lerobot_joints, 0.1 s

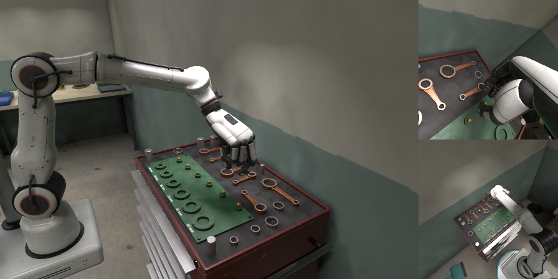R joints 12 7 96 -50 66 44, 622 -208 134, -1 1 -100, 49 -87 -1, 28, tips 21 42 177, 33 91 178, 9 91 178, -14 57 94, -30 55 85. Torso joints 475. Base. Camera 197 -810 562, 44 80 -41, 87 -48 -1
{"j1.pos": 12.3, "j2.pos": 7.3, "j3.pos": 95.7, "j4.pos": -50.4, "j5.pos": 65.7, "j6.pos": 44.0, "grip.pos": 21, "thumb_x.pos": 21.4, "thumb_y.pos": 41.8, "thumb_z.pos": 176.5, "index_x.pos": 33.4, "index_y.pos": 91.3, "index_z.pos": 178.0, "middle_x.pos": 8.7, "middle_y.pos": 91.2, "middle_z.pos": 177.8, "ring_x.pos": -13.9, "ring_y.pos": 57.2, "ring_z.pos": 94.2, "little_x.pos": -29.9, "little_y.pos": 55.0, "little_z.pos": 84.7, "t1.pos": 474.9, "forward.pos": 0.0, "left.pos": 0.0, "turn_left.pos": 0.0}

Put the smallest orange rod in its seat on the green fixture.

{"j1.pos": 8.7, "j2.pos": 12.2, "j3.pos": 91.5, "j4.pos": -54.6, "j5.pos": 70.7, "j6.pos": 51.0, "grip.pos": 21, "thumb_x.pos": 21.7, "thumb_y.pos": 41.5, "thumb_z.pos": 176.4, "index_x.pos": 33.6, "index_y.pos": 91.5, "index_z.pos": 178.1, "middle_x.pos": 8.7, "middle_y.pos": 91.8, "middle_z.pos": 178.0, "ring_x.pos": -14.0, "ring_y.pos": 57.9, "ring_z.pos": 93.9, "little_x.pos": -29.5, "little_y.pos": 54.9, "little_z.pos": 84.6, "t1.pos": 474.9, "forward.pos": -0.2, "left.pos": 0.0, "turn_left.pos": 0.0}
